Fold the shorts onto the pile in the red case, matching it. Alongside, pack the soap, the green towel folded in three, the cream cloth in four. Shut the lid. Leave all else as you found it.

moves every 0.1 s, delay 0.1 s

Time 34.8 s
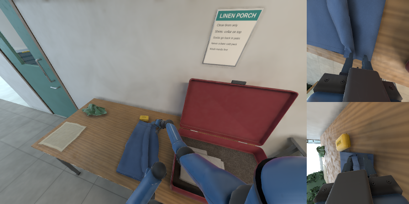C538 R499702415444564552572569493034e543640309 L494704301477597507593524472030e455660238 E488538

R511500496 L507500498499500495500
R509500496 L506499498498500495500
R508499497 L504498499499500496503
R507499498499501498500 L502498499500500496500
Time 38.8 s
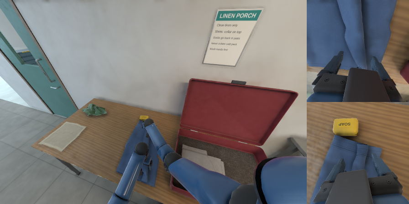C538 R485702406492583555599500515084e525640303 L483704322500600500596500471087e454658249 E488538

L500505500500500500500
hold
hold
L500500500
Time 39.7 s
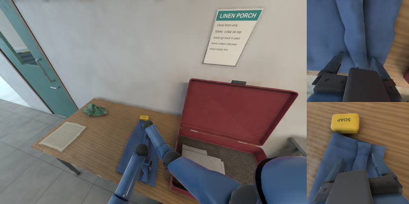C538 R485705406492583555599500515084e525639304 L483707322500600500596500471087e454658249 E488538

R508501500 L507502499500499500497
R511501499 L510501499
R514501499 L512501499
R515501499 L514500500
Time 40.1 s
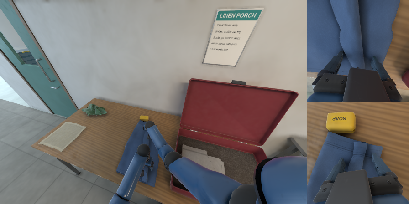C538 R489706406492583555599500515084e527641303 L487708322500600500596500472084e455658250 E488538

R516501499 L515500500500501500496
R516501499 L515501500
R516500498 L514501499500500500495
R516500498 L513501499
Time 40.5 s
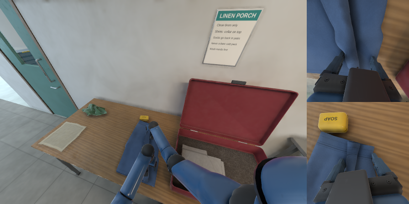C538 R496706406492583555599500515084e531644300 L493708322500600500596500471075e458657251 E488538

R516501499 L512500500500500500493
R515501500 L512500500
R516501499 L512500500500500500494
R516501499 L512501500
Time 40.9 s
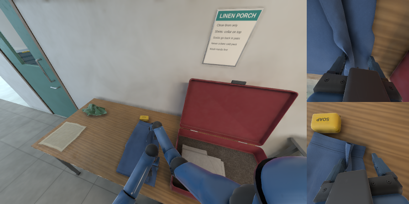C538 R503706406492583555599500515084e534646298 L499708322500600500596500471062e460656253 E488538

R516500499 L512500500500500500494
R516500499 L512500500
R516501499 L512500499500500500495
R518501499 L512500499
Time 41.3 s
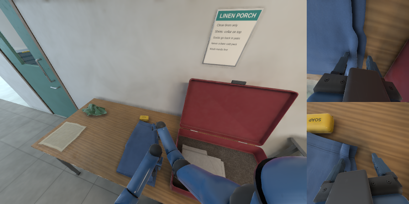C538 R510706405492583555599500515084e538648297 L504708322499600500596500471051e463655255 E488538

R518500499 L513500499500500499495
R518500499 L513500499
R516500499 L511500499500500500495
R514500499 L509500499
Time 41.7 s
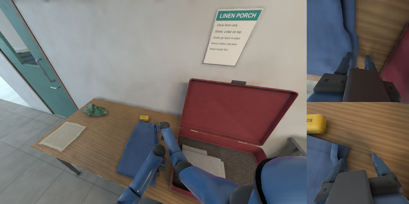C538 R518706405492583555599500515084e541649295 L510707322500600500596500471041e465654256 E488538

R509498499 L506499500
R505497499 L503497500
R503495499 L501495500
R502492499 L501492500
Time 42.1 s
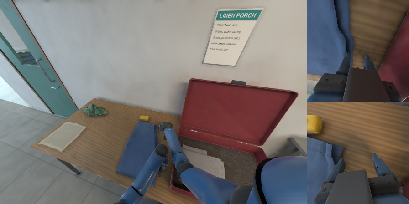C538 R522704405492583555599500515084e542650294 L512706322500600500596500471041e466654257 E488538

R501489499 L501489499
R501487499 L500487499
R501485499 L500485500
R501484500 L500484500
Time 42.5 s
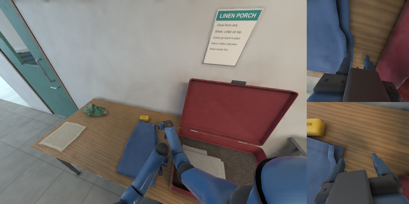C538 R522699404492583555599500515084e542650293 L512701322500600500596500471041e467654257 E488538

R500487501 L500487500
R500494500
hold
hold
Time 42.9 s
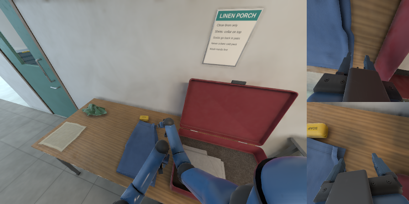C538 R523694404492583555599500515084e542650294 L512696322500600500596500471041e467653258 E488538

hold
R500500500 L500499499
R500495500e500494499 L500494499e500494499
R500488500e500487499 L500488500e500487499
R500482500e500482499 L500483500e500481500
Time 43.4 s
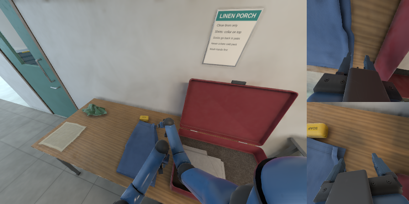C538 R523694404492583555599500515084e542649294 L512696321500600500596500471041e467652258 E488538

R500477499e500480499 L500478499e500480500
R500475500e500480500 L500476500e500479500
R500479500e500480500 L500478500e500480500
R500481500e500480499 L500481500e500480500
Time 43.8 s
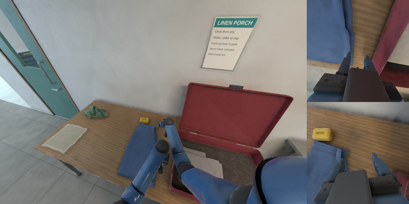C538 R523693405492583555599500515084e542649294 L512695322500600500596500471041e467652258 E488538

R500481500e500480499 L500481500e500480500
R500480500e500480499 L500481500e500480500
R500480500e500480499 L500480500e500480500
R500481500e500480499 L500481500e500480499
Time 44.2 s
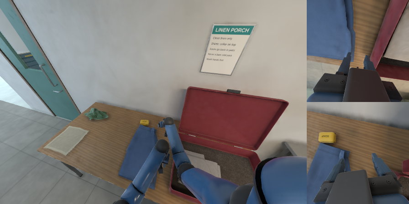C538 R523693404492583555599500515084e542649294 L512695322500600500596500471041e467652258 E488538

R500482500e500480499 L500481500e500480499
R500481500e500480499 L500481499e500480499
R500481500e500480499 L500482499e500480499
R500481500e500480499 L500481500e500480499
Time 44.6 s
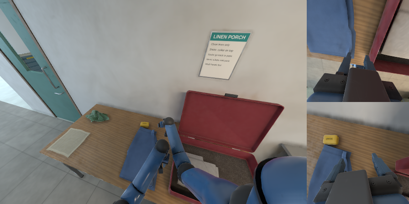C538 R523693404492583555599500515084e542649294 L512694322500600500596500471041e467652258 E488538

R500482500e500480499 L500482500e500480500
R500485500e500481499 L500485500e499480499
R500491500e500486499 L500492500e499486499
Re500494499 Le499494499
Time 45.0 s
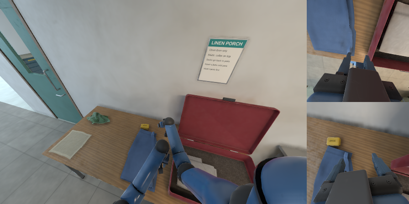C538 R523694405492583555599500515084e542650294 L512696322500600500596500471041e467653258 E488538

hold
L500500500
hold
hold
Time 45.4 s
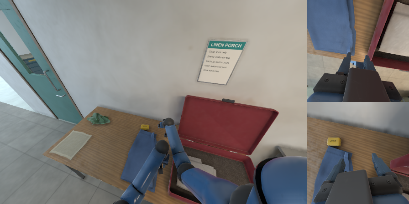C538 R523695404492583555599500515084e542650294 L512696322500600500596500471041e467653258 E488538

R500502492499495498500 L491502498500503500500
R501504484498490496500 L482504498500507500503
R502505481498488496500 L478505497500508500500
R501505481497488496500 L478505497501508500504
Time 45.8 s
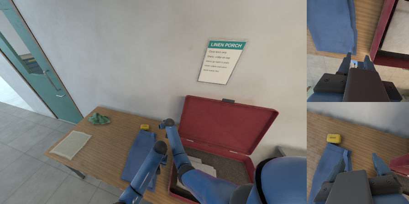C538 R523696400490584553597497524084e544652290 L507697321500600500594500465041e463655255 E488538

R501505481497488496500 L477506497500508500500
R502506480497487496497 L477505498500509500500
R503506480497487495500 L477505498500509500500
R503506480497487495500 L477506497500509500504
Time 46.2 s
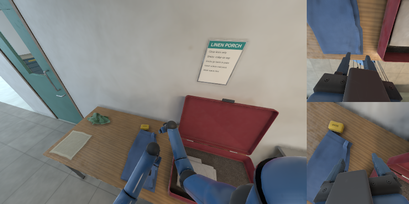C538 R524698392485587546590492543084e545654285 L497699320500600500588500453045e458657251 E488538

R502506479496486495500 L475506497500509500500
R502506477496485495500 L474506497500509500503
R502506477496485495500 L474506497500510501500
R503507477496485495497 L473506497500510501500
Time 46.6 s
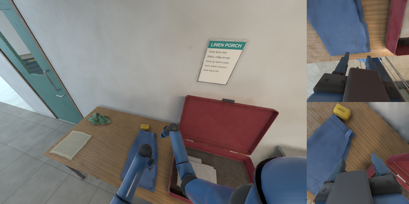C538 R525700382483591538578488562081e546656280 L486702319500600500581499441052e454659246 E488538

R503507477496485495500 L472507497500510500500
R503506476496485495500 L472507497500510500504
R503506475496485495500 L472507496500510500500
R504507476496484494500 L472507496501511500500
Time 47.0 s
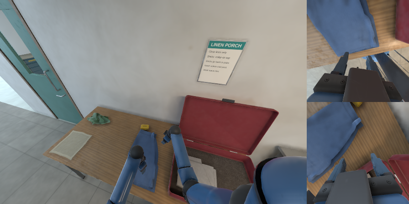C538 R526703372483594529560487579078e547658275 L474704317500600500571500429056e450660241 E488538

R504507476496484494500 L472507497501511501500
R503506476496485495497 L472506497500510501505
R503507476496485495500 L473506497500510500500
R504507477497485495496 L473506497500510500500
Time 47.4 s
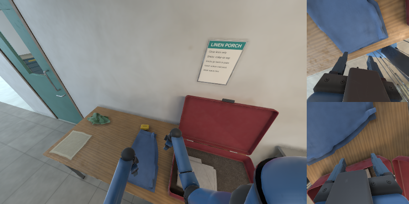C538 R528705361485597520539488591078e548659271 L462707316500600500558500419061e447661237 E488538

R504506477497485495500 L473506497500510501500
R504506478496485495500 L474506497500509501504
R504506478496486495500 L475506497500509500500
R503505479497487495500 L476506497500509500500
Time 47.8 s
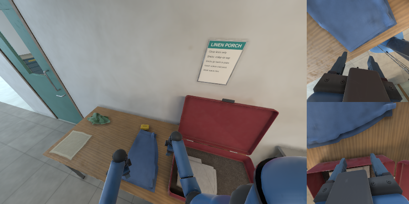C538 R530708351489599512516490598074e548660265 L450709314500600500546500411065e446661235 E488538

R503506480497487495500 L477506497500509500500
R504506481497487495497 L477506497500509501503
R504505481496488496500 L477506498500508501500
R503505481497488496500 L478505498500508500500
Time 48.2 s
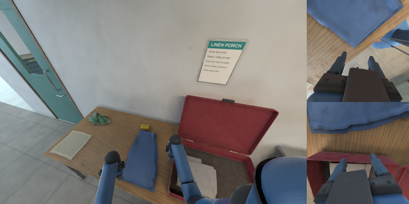C538 R532710342494600505496494600074e549661261 L440712313500600500533500406068e445661233 E488538

R503505482497488496496 L479505498500508500500
R503505483497489496500 L481505497500507500500
R502503490498493497500 L488503498500504500500
L496501500501501501503
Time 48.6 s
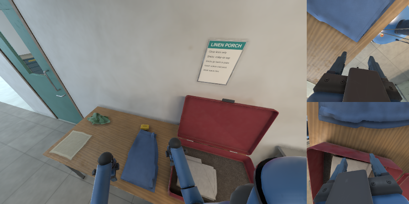C538 R533712335500600501479499598070e549661257 L431714312501600500522500403068e444661233 E488538

hold
L501501500500500500500
hold
hold
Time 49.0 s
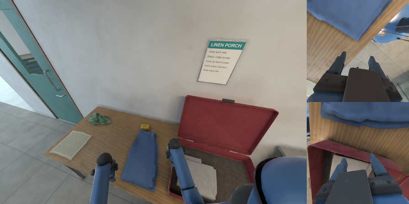C538 R533712335500600500478500598070e549661257 L431714312500600500522500402071e444661233 E488538

hold
B501503497
B505510488
B510521476
B516532464
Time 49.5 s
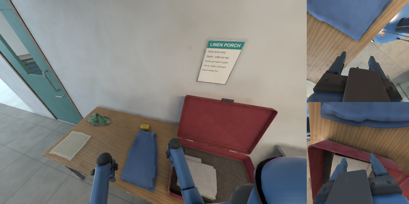C538 R532712335500600500478500598070e547661257 L430713312500600501522501402071e441661235 E488538

B520542454
B525549445
B528554439
B529556435
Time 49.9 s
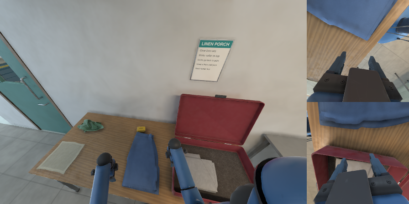C538 R533711335500600500478500598070e547661257 L431714312500600501522501402071e441661236 E488538

B529556435
B529554436
B527550441
B523544448
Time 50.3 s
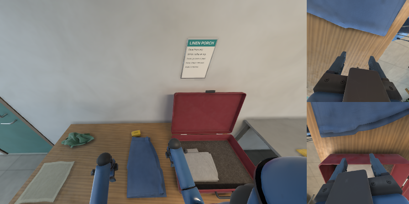C538 R533712335500600500478500598070e548661257 L431714312500600500522500402071e442661235 E488538

B518537457
B514528467
B508518479
hold
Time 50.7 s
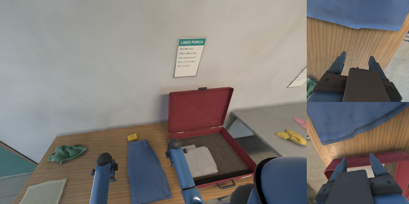C538 R534712335501600500478500598070e550661256 L431714312501600500522500402071e445661233 E488538

hold
hold
hold
hold
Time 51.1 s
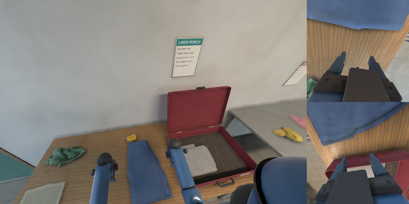C538 R532712335500600500478500598070e548661257 L430713312500600500522500402071e443661233 E488538

hold
R489504501499499502500 L506506507 B500500500
R482508502499499505500 L516510514
R478513503499499508500 L523514518500501500500
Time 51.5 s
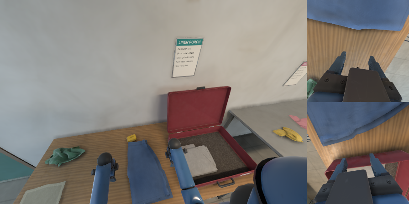C538 R531713335498600499477500597070e550661258 L433715314500600500522500402071e445661235 E488538

R475516504499498510500 L524517520
R472521505498498510500 L524521520
R471525506498498511500 L522525520500501500500
R473528506498497511500 L518528516
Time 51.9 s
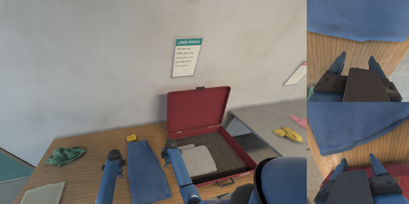C538 R518721337484599496475499597070e547661262 L443723323500600500521500402071e445660244 E488538

R478531506498497509500 L515528512
R484531505498498507500 L512527508
R488530504498498506500 L509524506
R491528503498499505500 L506522503
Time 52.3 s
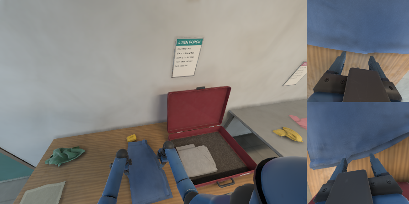C538 R510734339472596492471500596070e546659269 L449735328500600500520500402071e446658250 E488538

R494523503498499504500 L503518502
R497514502 L501511500
L500504500
hold
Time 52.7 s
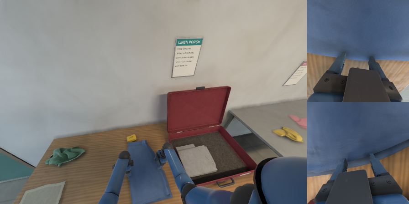C538 R507742340468594489470501595070e545658274 L450741328500600500520500402071e447658252 E488538

hold
hold
hold
R501504500 L501505501
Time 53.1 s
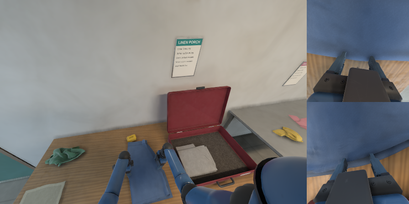C538 R507742340468594489470500595070e545658274 L450741329500600500520500402071e447658253 E488538

R503510501 L503511501
R503511501 L503513501
R501507500
R500505499 L500501500
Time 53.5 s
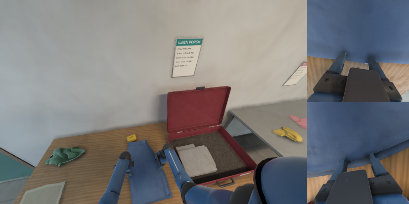C538 R508745340468594489470501595070e545658276 L451745329500600500520500402071e447657254 E488538

R499504499
R498503499 L500502500
R498504499 L500504500
R499505499 L500504500
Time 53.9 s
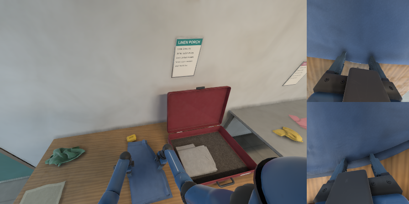C538 R508746340468594489470500595070e544657276 L451745329500600500520500402071e447657255 E488538

L500504500
R500504499 L499504500
L499504500
hold
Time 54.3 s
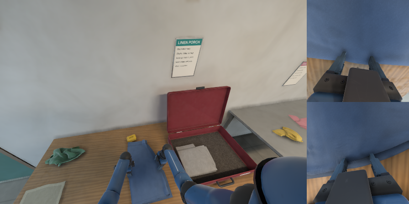C538 R508746341468594489470500595070e544657277 L451746329500600501520501402071e447657255 E488538

R499505499 L499504499
R499504499500500500494 L499504499499500500493
hold
hold
hold
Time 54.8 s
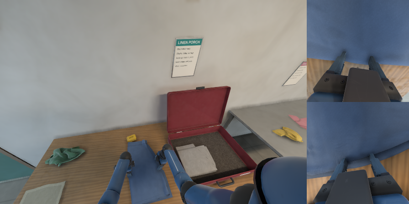C538 R508746341468594490470500595070e544657277 L451746329500600500520500402064e447657256 E488538

L499504500
hold
hold
hold
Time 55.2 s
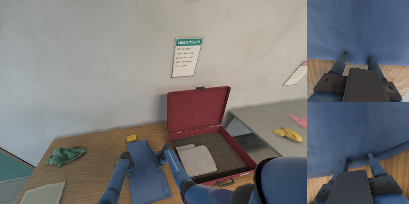C538 R508746341468594490470500595064e544658277 L451746330500600500520500402064e447657256 E488538

R500505500500500500494 L499505500500500500495
hold
L499504499
hold
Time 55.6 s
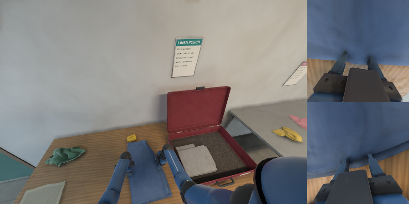C538 R508746341468594490470500595058e544657277 L451746330500600500520500402059e447657256 E488538

R500504500
hold
R500505500500500500494 L499504500500500500493
hold
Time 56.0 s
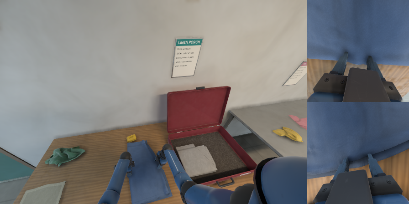C538 R508746341468594489470500595058e544657277 L451746329500600500520500402053e447657256 E488538

R500504500
hold
hold
R500505499
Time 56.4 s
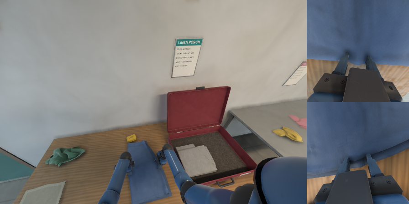C538 R508746341468594489470500595053e544657277 L451746329500600500520500402053e447657256 E488538

R500505499500500500494 L500504500500500500494
hold
hold
hold
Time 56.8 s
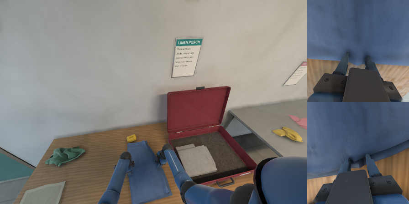C538 R508746341468594490470500595047e544657277 L451746330500600500520500402047e447657256 E488538

hold
hold
R500504500500500500494 L500505500500500499494
hold
R500505500500500500494 L499504500
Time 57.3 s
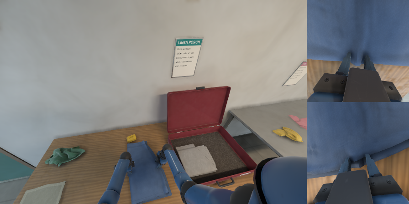C538 R508746341468594489470500595047e544657277 L451746330500600500520500402042e447657256 E488538

hold
L500504500
hold
R500505499500500500493 L500504500500500500494
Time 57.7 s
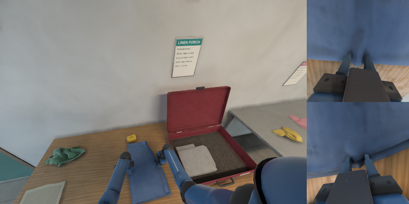C538 R508746341468594489470500595041e544657277 L451746330500600500520500402042e447657256 E488538

hold
hold
hold
hold
